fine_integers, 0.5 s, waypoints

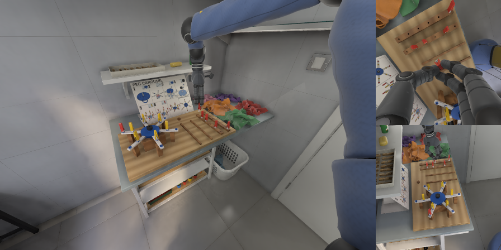R 804 -196 200, -7 -5 -100, -99 15 6, 0, tips 0 -8 175, 15 14 178, -15 3 175. Base. Head -10 35. Camera 143 -19 516, 80 -14 -58, -17 -99 0
80352,-19649,20004,19964,-23115,-87,0,0,-847,17502,1517,1373,17842,-1517,288,17464,0,0,0,-1715,6100

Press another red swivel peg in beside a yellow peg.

70629,-1934,24198,21722,-21178,-124,14,0,638,16718,1517,-430,17083,-1517,-348,17148,-2,-3,1,-1689,6110
